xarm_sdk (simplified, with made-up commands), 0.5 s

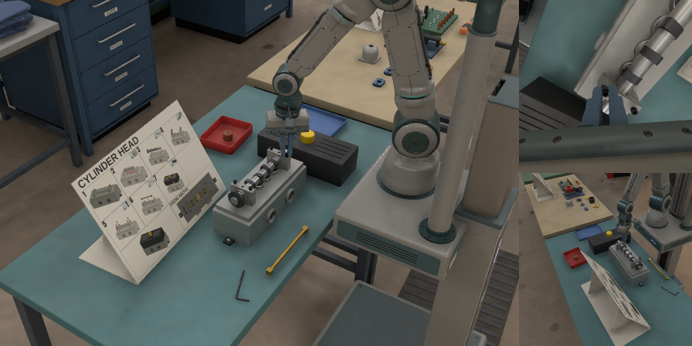R 385 106 157, 0 0 -100, 78 62 0, 8. Camera -289 1296 1144, 43 -66 -61, -84 -54 0
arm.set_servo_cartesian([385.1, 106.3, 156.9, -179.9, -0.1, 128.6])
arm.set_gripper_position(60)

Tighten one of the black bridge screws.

arm.set_servo_cartesian([385.2, 106.2, 156.9, -179.8, -0.1, 128.6])
arm.set_gripper_position(168)
